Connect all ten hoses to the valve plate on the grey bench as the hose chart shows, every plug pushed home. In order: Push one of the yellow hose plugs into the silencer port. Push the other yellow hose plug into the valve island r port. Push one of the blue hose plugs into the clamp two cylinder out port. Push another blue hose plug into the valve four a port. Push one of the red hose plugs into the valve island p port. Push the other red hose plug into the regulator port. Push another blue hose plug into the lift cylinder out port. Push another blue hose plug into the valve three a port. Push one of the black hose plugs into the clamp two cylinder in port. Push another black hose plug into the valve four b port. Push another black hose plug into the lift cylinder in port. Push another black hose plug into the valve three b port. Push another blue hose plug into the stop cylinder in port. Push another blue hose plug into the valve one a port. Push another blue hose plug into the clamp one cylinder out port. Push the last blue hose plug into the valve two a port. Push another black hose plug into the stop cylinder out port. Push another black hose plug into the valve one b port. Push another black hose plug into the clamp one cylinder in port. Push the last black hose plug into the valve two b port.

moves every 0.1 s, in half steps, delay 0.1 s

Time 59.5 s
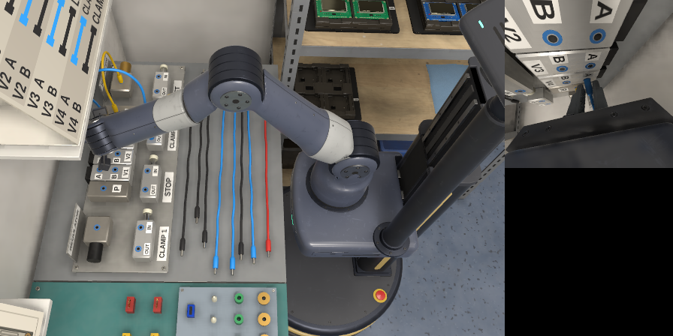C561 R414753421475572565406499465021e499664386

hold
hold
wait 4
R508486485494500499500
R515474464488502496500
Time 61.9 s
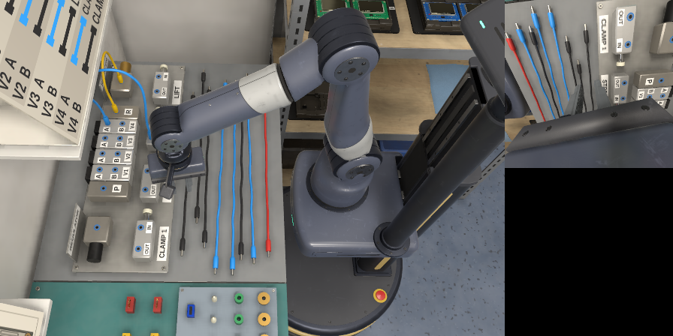C561 R471737364500600492402498480024e544638384

R577480450447512489500
R564482444447514491500
R550488442446514493500
R537490444448514495500
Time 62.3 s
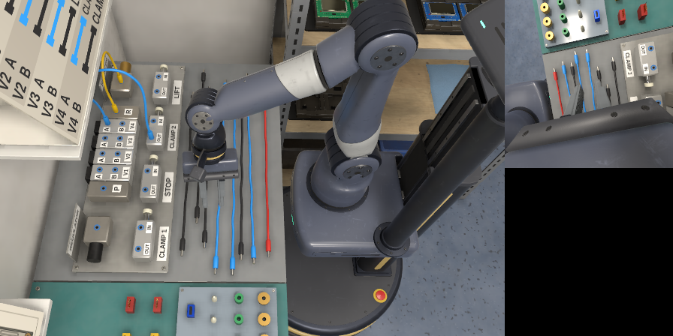C561 R489733353504589454401499490024e557636387

R524492455456512496500
R516496468468508498500
R508498483482504498500
R503500494494502499500
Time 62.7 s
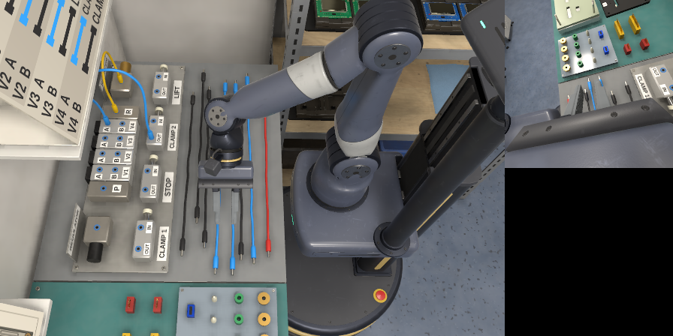C561 R495731343501570429400499498024e558635388

hold
R502500502
hold
hold
hold
